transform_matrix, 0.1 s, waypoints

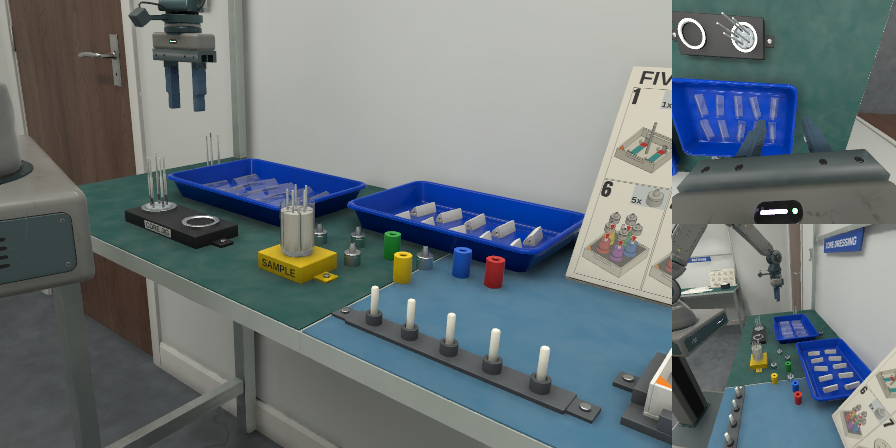R 444 365 174, -1 0 -100, -41 91 1, 52. Base. Camera 71 -678 304, 53 79 -31, 83 -56 2
matrix: -0.914 -0.405 -0.011 0.444 -0.405 0.914 0.001 0.365 0.010 0.006 -1.000 0.174; gripper: 0.052
base: 0.000 0.000 0.000

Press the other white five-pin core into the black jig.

matrix: -0.901 -0.433 -0.009 0.503 -0.433 0.901 0.000 0.435 0.008 0.004 -1.000 0.161
